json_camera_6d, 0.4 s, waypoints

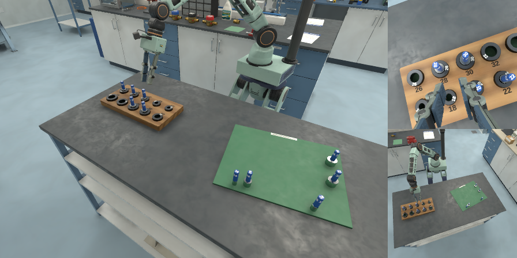R -213 -230 957, -25 90 35, -79 -40 46, 27. Base. Camera 617, -1 -76 -65
{"arm": {"position": [-0.213, -0.230, 0.957], "rotation": [-0.554, 0.165, -0.816, -0.794, -0.401, 0.457], "gripper": 0.027}, "base": [0.000, 0.000, 0.000]}

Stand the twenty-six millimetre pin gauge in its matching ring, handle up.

{"arm": {"position": [-0.114, -0.151, 0.876], "rotation": [-0.586, 0.127, -0.800, -0.762, -0.422, 0.491], "gripper": 0.027}, "base": [0.000, 0.000, 0.000]}
